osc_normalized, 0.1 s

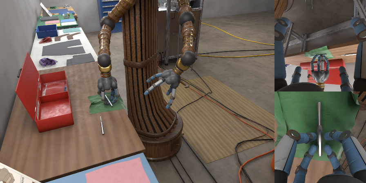R -56 -604 872, 0 0 -100, 99 11 0, 36, tips 0 -28 179, 28 0 179, 0 28 179, -28 0 179. L 244 -494 943, -53 -20 -82, 79 -46 -40, 195, tips 0 109 179, 110 0 179, 0 -110 179, -110 0 179. Base. Camera 654 -1505 1599, -42 75 -51, 88 47 -3

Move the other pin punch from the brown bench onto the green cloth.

[-0.001, -0.003, 0.045, 0.000, 0.000, 0.000, 0.62, 0.000, 0.000, 0.000, 0.000, 0.000, 0.000, 0.000, 0.008, 0.001, 0.000, 0.000, 0.000, 0.000, 0.000, 0.000, 0.000, 0.000, 0.000, -1.00, 0.000, 0.000, 0.000, 0.000, 0.000, 0.000, 0.000, 0.000, 0.000, 0.000, 0.000, 0.000, 0.000, 0.000, 0.000]
